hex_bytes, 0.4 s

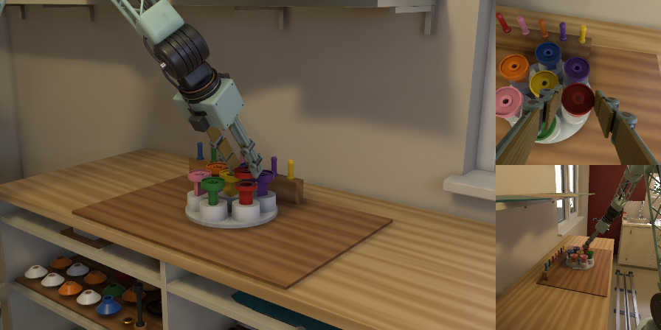R -12 384 1375, 36 82 45, 78 0 -63, 58. Base. Camera 1423, 0 27 96, 100 0 0

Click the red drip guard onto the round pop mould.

7708078C28037DA804B97800800800
